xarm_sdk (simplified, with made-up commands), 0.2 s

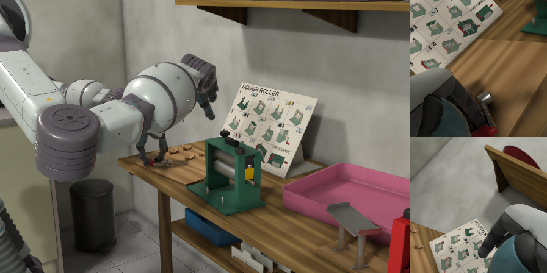R 630 -198 1098, 41 35 -84, 37 78 50, 33, tips 21 21 153, 21 95 154, 9 54 93. L 533 140 832, 0 1 -100, -99 13 1, 21, tips 22 -35 154, 30 -76 155, 5 -76 155. Camera 60 -1564 1433, 36 89 -28, 93 -38 -1
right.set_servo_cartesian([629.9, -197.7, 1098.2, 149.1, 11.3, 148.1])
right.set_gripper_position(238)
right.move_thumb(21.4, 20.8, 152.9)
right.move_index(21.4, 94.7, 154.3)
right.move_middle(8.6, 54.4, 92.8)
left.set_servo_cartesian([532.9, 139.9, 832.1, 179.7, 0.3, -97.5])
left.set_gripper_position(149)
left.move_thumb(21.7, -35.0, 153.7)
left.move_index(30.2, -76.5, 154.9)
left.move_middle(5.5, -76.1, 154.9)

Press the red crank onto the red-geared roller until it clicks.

right.set_gripper_position(240)
right.move_thumb(21.5, 20.7, 152.9)
right.move_index(21.2, 94.8, 154.3)
right.move_middle(8.4, 54.7, 92.4)
left.set_servo_cartesian([533.0, 140.3, 832.2, 179.7, 0.3, -97.5])
left.set_gripper_position(26)
left.move_thumb(23.7, -58.0, 146.7)
left.move_index(29.2, -63.5, 149.9)
left.move_middle(6.5, -71.1, 151.9)
